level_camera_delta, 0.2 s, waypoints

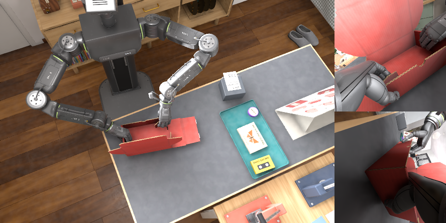R -184 1418 378, 12 84 -53, 99 -6 13, 4, tips 10 31 103, 18 47 103, 3 48 104, -10 49 102, -22 49 92. L -7 1377 481, -23 97 -2, -11 -1 99, 24, tips 13 -22 104, 17 -61 105, 4 -56 105, -10 -57 102, -23 -59 91. Base. Camera 1440, 2 93 36, 100 -3 0

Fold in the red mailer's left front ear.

R499502499499500500497t506531483i499490496m501490496r500496499l500499500 L500500500500500500498t500500500i500504500m500500500r500500500l499500501 B500500500
